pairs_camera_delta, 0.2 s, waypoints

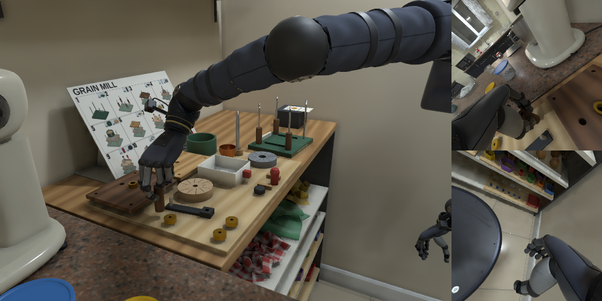R 791 405 1224, 25 97 6, -60 11 79, 60, tips 15 9 125, 21 84 126, 4 85 125, -12 85 122, -28 87 109. L -151 91 713, -1 95 31, 49 -26 83, 12, tips 16 -33 123, 24 -57 124, 6 -62 125, -10 -41 61, -21 -40 55. Camera 1308, -1 -94 -35

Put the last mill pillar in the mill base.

R: grip=-1 thumb thumb_x=+0 thumb_y=+0 thumb_z=+0 index index_x=+0 index_y=-1 index_z=+0 middle middle_x=+0 middle_y=-1 middle_z=+0 ring ring_x=+0 ring_y=+0 ring_z=+0 little little_x=+0 little_y=+0 little_z=+0 | L: position x=+0 y=-19 z=-7 rotation rx=+0.0 ry=+0.0 rz=+0.0 grip=-12 thumb thumb_x=-1 thumb_y=-8 thumb_z=-2 index index_x=-1 index_y=+1 index_z=+0 middle middle_x=+0 middle_y=+7 middle_z=-3 ring ring_x=+0 ring_y=+0 ring_z=-3 little little_x=+0 little_y=+1 little_z=-1
